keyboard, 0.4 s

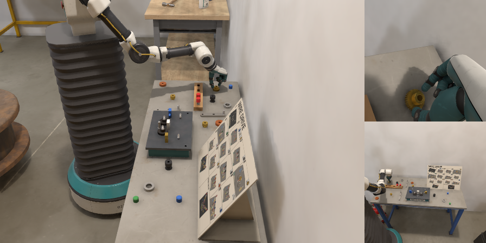R 179 864 1594, -1 100 0, 82 0 57, 17, tips 15 24 124, 15 68 125, 6 44 74, -10 40 66, -21 39 59. Base. Camera 1696, 0 57 82, 100 0 0

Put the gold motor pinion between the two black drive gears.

> a1 f5 thumb -1 1 0
